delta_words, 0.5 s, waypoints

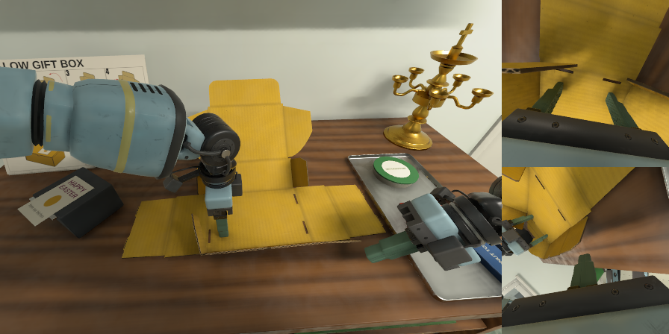R 213 359 183, -69 72 2, 69 67 -26, 0. L -64 413 303, -1 100 0, -11 0 99, 80. Base. Head -8 41. Camera 428, 0 66 75, 100 0 0

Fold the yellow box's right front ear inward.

R left 10 down 42 away 13 tipaway 3 ccw 3 tipleft 2 open 1 L down 9 away 1 tipaway 0 B500500500
